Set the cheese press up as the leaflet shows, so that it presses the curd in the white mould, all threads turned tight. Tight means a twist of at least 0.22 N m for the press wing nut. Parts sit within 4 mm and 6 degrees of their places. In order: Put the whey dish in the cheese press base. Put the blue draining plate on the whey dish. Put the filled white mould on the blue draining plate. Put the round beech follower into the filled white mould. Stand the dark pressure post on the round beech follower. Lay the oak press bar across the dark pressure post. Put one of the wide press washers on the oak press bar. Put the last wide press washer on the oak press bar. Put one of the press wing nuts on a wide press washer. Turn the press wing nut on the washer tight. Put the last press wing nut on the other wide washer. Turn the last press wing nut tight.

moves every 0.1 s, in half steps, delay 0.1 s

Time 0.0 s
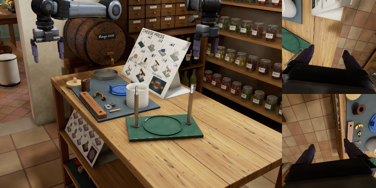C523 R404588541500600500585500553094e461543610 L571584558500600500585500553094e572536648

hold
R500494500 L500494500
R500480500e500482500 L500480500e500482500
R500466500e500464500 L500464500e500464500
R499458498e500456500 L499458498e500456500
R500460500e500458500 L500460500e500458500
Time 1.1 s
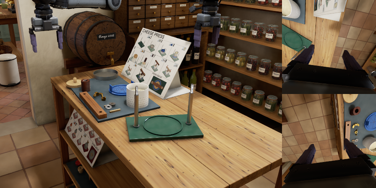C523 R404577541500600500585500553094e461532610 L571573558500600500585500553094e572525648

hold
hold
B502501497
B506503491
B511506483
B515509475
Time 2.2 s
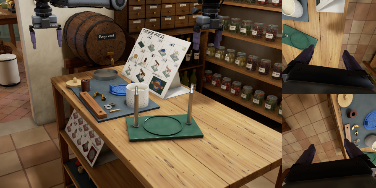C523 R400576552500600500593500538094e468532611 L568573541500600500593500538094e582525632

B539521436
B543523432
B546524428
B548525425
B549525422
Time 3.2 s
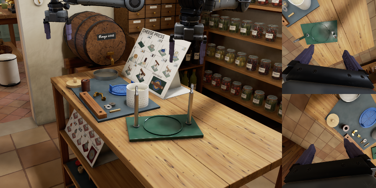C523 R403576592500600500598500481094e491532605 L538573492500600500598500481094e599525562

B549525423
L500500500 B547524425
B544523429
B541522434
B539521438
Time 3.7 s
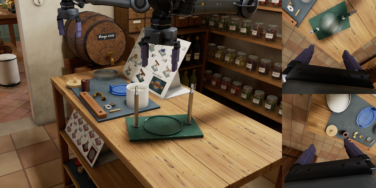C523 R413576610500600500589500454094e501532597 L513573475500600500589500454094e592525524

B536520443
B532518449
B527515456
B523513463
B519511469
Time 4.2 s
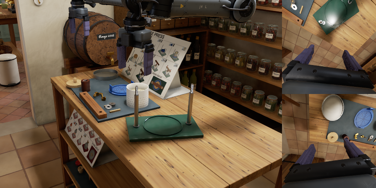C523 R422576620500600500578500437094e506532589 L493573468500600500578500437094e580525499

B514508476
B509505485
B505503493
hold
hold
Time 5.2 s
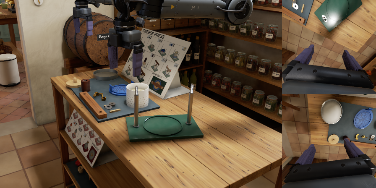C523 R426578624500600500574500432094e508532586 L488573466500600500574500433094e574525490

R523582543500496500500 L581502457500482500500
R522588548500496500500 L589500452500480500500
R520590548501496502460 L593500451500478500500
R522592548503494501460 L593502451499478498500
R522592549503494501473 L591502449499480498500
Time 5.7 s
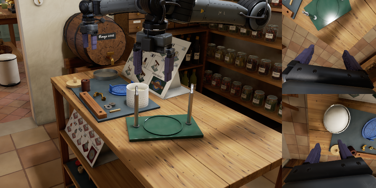C523 R432601636500600499577499436049e507532588 L511573453499600500585501448094e591531492

R521588550501496502500 L591500449500480500500
R519578544500496500500 L593500451500480500500
R516566535 L593500451499480498500
R509538520 L591500449499478498500
L591500449500478500500
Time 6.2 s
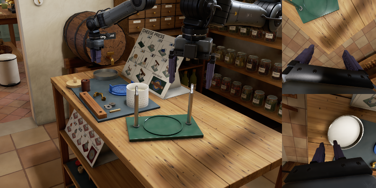C523 R437623647501600499579499439030e502530598 L537573439500600500594500466094e604533497

L593500449500480500500
L589500452499480498500
L578500456499482498500
R500500500 L560502466499486498500
L534502482500492500500
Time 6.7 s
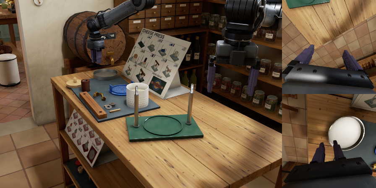C523 R437623648500600500579500439030e502530599 L561573426500600500599500484094e610533501

L511500494
hold
hold
R501526502500498500500
R501552502
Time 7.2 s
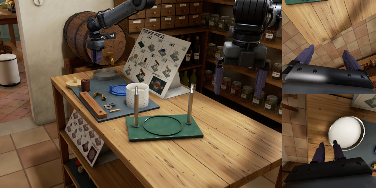C523 R437624648500600500579500439030e502530599 L564573424500600500599500486094e610533501

R501550502
R500542500
R500538500
R500532500
R500518500
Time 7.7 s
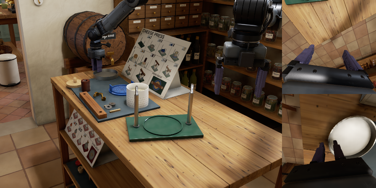C523 R437637648500600500579499439030e495527605 L564573424500600500599500486094e610533501

hold
hold
R500500500
hold
R500500500501500502470
hold
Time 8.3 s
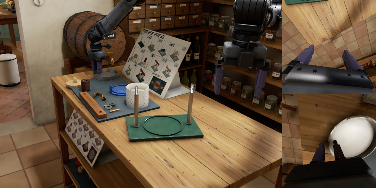C523 R437638648500600500579500439030e492525606 L564573424500600500599500486094e610533501

hold
hold
hold
hold
hold
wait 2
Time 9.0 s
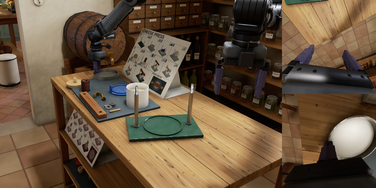C523 R437638648500600500579500439004e493526606 L564573424500600500599500486094e610533501

R500500500e503496516
Re506492530
Re504490532
R498500501e500490534
Re496486533
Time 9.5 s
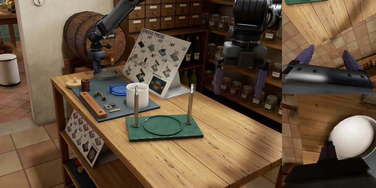C523 R437638648500600500579500439004e494524611 L564573424500600500599500486094e610532501

Re492484532
R500500500500500500500e487482532
R501496497e492484528
R508478485e535498524
R517458467e574510520
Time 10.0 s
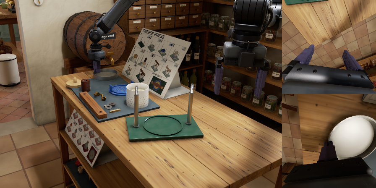C523 R437638648500600500579501439004e492520619 L564573424500600500599500486094e610533501

R531452448e590516506
R539458426e592522485
R545464412
R545466407
R546466409
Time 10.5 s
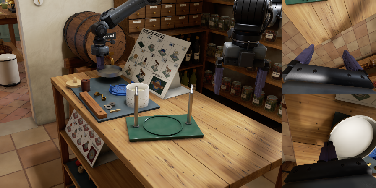C523 R446627631499600501579501439004e517525618 L564573424500600500599500486094e610533501

R544468410
R546468409
R546468409
R546468409
R545468407
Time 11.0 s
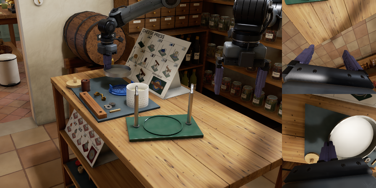C523 R459618606499600501579501439004e537526609 L564573424500600500599500486094e610533501

R546468409
R546468409
R546470409
R545470407
R545470407
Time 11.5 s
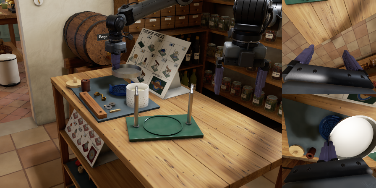C523 R472609580499600501579501439004e550522606 L564573424500600500599500486094e610533501

R545470405
R545470407
R547468407
R547468405
R547470405
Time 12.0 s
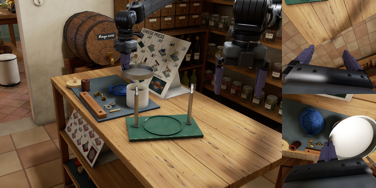C523 R485600554499600501579501439004e545521616 L564573424500600500599500486094e610533501

R547468405
R549468406
R549470406
R547472407
R545486407
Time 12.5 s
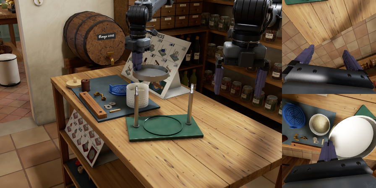C523 R498592528499600501579501439004e526526613 L564573424500600500599500486094e610533501

R544514414
R535548434
R520580460
R510600480
R506606487
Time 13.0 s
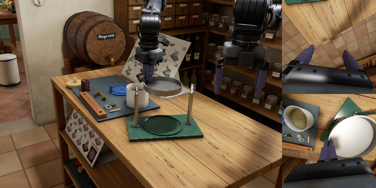C523 R507601508499600501579502439004e517531597 L564573424500600500599500486094e610533501

R505600490
R504588494
R502562499
R503526501
hold
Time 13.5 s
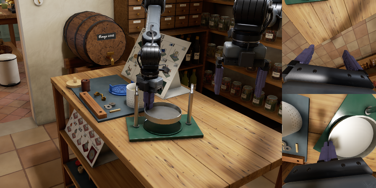C523 R509626506499600501579501439004e516532587 L564573424500600500599500486094e610533501

R500500500
hold
R500498500499500498500
hold
hold
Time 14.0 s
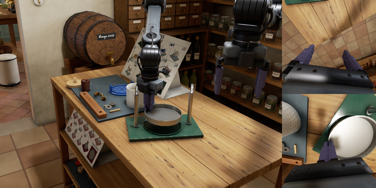C523 R509627506499600500579501439004e516532587 L564573424500600500599500486094e610533501

R502524499
R502548499497500497500
R502546499
R502532499
R500516500499500498500
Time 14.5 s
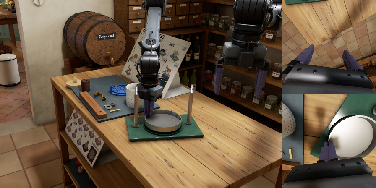C523 R509635506500600500579499439004e516533583 L564573424500600500599500486094e610533501

hold
hold
R501502502500500500521
hold
hold
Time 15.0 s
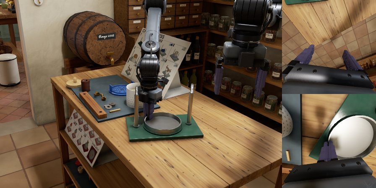C523 R509637506500600500579499439004e516533582 L564573424500600500599500486094e610533501

hold
hold
hold
R502494499
R502464499
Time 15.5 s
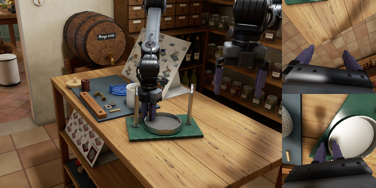C523 R509637506501600500579499439025e516533582 L564573424500600500599500486094e610533501

R500432500500500500503
R498414501
R494410506502498499500
R481426527502488499500
R467450553501476502500
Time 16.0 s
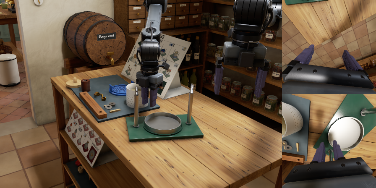C523 R509619507501600499580499440028e518532591 L564573424500600500599500486094e610533501

R457476569501470502500
R454494572502466499500
R452502572500464500500
R453504574500466500500
R453504576502466499500
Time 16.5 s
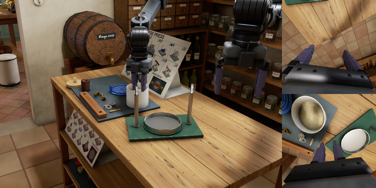C523 R498612524501600499594499465028e519529607 L564573424500600500599500486094e610533501

R454502572500466500500e494486540
R452502572501466502500e486484540
R450502573501466502500e487484538
R454504572500466500500e485484537
R454504572500466500500e476482537
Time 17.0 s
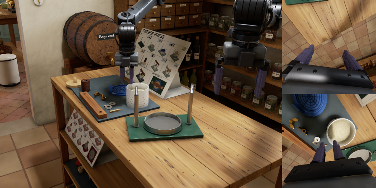C523 R484613545500600500600500497028e518525618 L564573424500600500599500486094e610533501

R453506574500466500500e466476538
R455510574500466500500
R454518572500468500500
R453522570500468500500
R457522567500470500500
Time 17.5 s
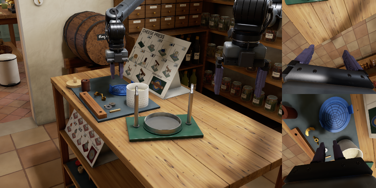C523 R472616565500600500595500530028e508518630 L564573424500600500599500486094e610533501

R464518558500474500500
R479510532500484500500
hold
hold
hold
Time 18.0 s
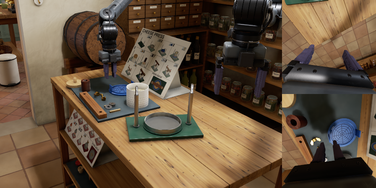C523 R464619577500600500588500548028e500512635 L564573424500600500599500486094e610533501

R501526502501498502500
R503552501
R504552499500498500500
R499540498
R500536500
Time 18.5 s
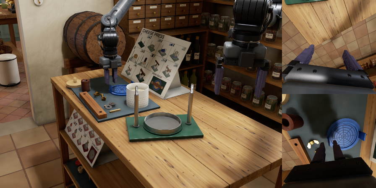C523 R464628577500600500587500549028e499515632 L564573424500600500599500486094e610533501

R500534500
R500520500
hold
hold
hold
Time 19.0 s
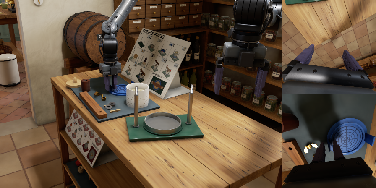C523 R464635577500600500587500549028e499517628 L564573424500600500599500486094e610533501

R500500500500500500472
hold
hold
hold
hold
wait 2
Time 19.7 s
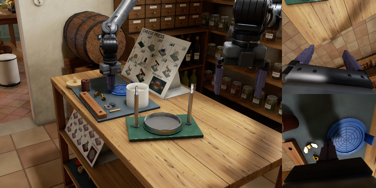C523 R464635577500600500587500549004e499517628 L564573424500600500599500486094e610533501

hold
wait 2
R503462497500504500500
R508424491500508500500
R512406486500512500500e527484531
R518404477500518500500
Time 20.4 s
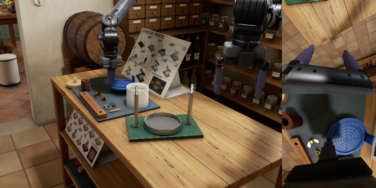C523 R465624576499600500589501545004e500514632 L564573424500600500599500486094e610533501

R528422470502526499500
R532448462501532497500
R536474457499536498500
R538490454500538500500
R538498456500536500500
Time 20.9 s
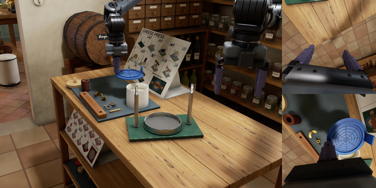C523 R474608566500600500598500518004e512517632 L564573424500600500599500486094e610533501

R536500457500536500500
R536500457500536500500
R538500456500536500500
R538498456500536500500
R538498456499536498500
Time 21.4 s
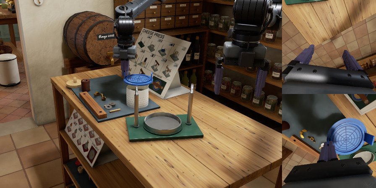C523 R484608553500600500598501482004e522521625 L564573424500600500599500486094e610533501

R536500457499536498500
R536500457500538500500
R537500458500536500500
R538500456500536500500
R538500456500536500500
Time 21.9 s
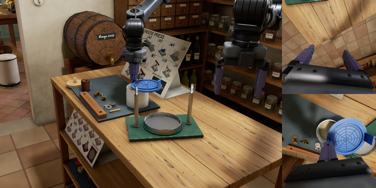C523 R494608541500600501586500449004e525523620 L564573424500600500599500486094e610533501

R536500457498536501500
R536500457497536499500
R537502458499536498500
R538508456500536500500
R538514456500536500500
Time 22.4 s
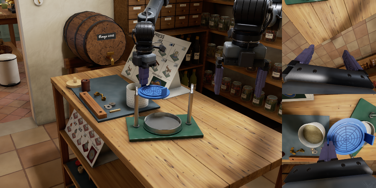C523 R505609529500600501562500422004e523526614 L564573424500600500599500486094e610533501

R536518457499536498500
R538522456497536499500
R538526456498536501500
R536528457500536500500
R534532457500534500500
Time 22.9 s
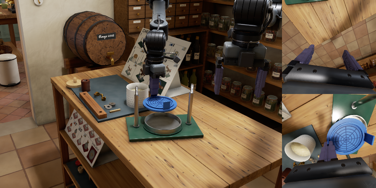C523 R515615517500600501531501405004e521530603 L564573424500600500599500486094e610533501

R532532462500530500500
R520520479497518499500
R506506494497506499500
hold
L500500500
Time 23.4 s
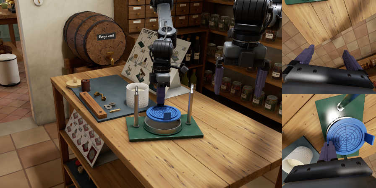C523 R520621511500600500513500401004e525532594 L564573424500600500599500486094e610533501

R499502498500500500500
R500520500
R501536497
R502536499
R502530499497500499500
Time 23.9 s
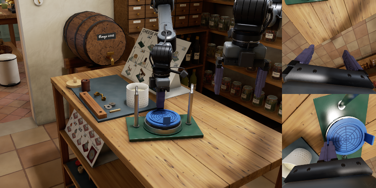C523 R521626510500600501513500401004e526532591 L564573424500600500599500486094e610533501

R500526500
R500524500
R500514500
hold
hold
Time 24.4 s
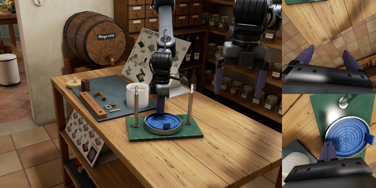C523 R521632510501600499513499401004e527532588 L564573424500600500599500486094e610533501

R501502502502500499516
hold
hold
R501502502500500500500
R499500498
